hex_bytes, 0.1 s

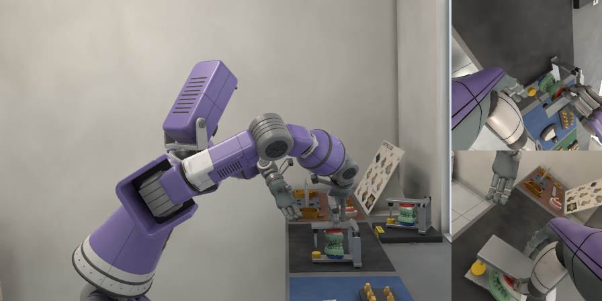R 314 434 1501, -1 100 -1, 11 1 99, 38, tips 15 20 124, 21 73 125, 4 73 126, -13 73 121. L 206 392 1631, 14 -3 -99, -26 -97 0, 86, tips 15 3 125, 21 -97 126, 4 -97 126, -12 -98 122. Base. Camera 558, -1 12 99, 100 6 0

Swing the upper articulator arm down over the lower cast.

7FB802818800800800C378008008008008008008008008008008008008008008008008008001BC800800800800800800800800800800800800800800800
